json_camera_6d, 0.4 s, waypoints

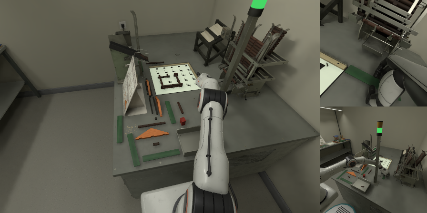R 397 -66 1210, -5 52 85, 98 -14 14, 15, tips 24 40 154, 25 91 157, 9 61 96, -14 57 86, -30 57 77. Base. Head -12 47. Camera 1642, 0 -68 -73
{"arm": {"position": [0.397, -0.066, 1.210], "rotation": [-0.188, -0.841, 0.508, 0.981, -0.136, 0.137], "gripper": 0.015, "thumb": [0.024, 0.040, 0.154], "index": [0.025, 0.091, 0.157], "middle": [0.009, 0.061, 0.096], "ring": [-0.014, 0.057, 0.086], "little": [-0.030, 0.057, 0.077]}, "base": [0.000, 0.000, 0.000], "head": [-0.208, 0.821]}

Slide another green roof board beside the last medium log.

{"arm": {"position": [0.354, -0.058, 1.198], "rotation": [-0.188, -0.840, 0.509, 0.981, -0.137, 0.136], "gripper": 0.000, "thumb": [0.025, 0.045, 0.153], "index": [0.025, 0.086, 0.155], "middle": [0.009, 0.062, 0.090], "ring": [-0.015, 0.059, 0.080], "little": [-0.030, 0.059, 0.073]}, "base": [0.000, 0.000, 0.000], "head": [-0.205, 0.819]}
